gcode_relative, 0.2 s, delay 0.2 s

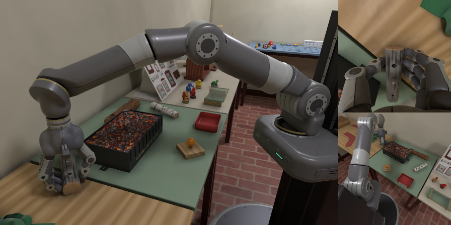R 787 -2 37, 0 -1 -100, 97 22 0, 47, tips 0 -37 176, 30 33 178, 0 34 178, -30 34 178. Base. Camera 618 625 528, -18 -89 -43, -98 19 2

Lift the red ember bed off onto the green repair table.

G91 G1 X-0.7 Y-0.7 Z16.9 A0.0 B0.0 C0.0 S58.8
M100 (thumb) 0.0 1.4 0.0
